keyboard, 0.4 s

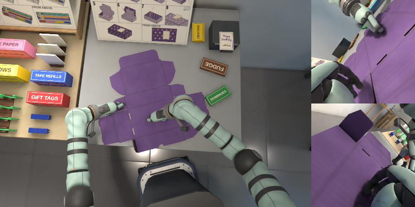R 6 967 114, 0 100 0, -99 0 -11, 13, tips 13 21 88, 15 56 88, 5 36 61. L -175 961 164, 18 96 21, -88 25 -41, 19, tips 13 -17 90, 14 -61 92, 5 -37 63. Base. Camera 1745, 0 98 19, 100 0 0

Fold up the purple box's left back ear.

R> z4 L> d3 r10 i5 e1 l10 x1
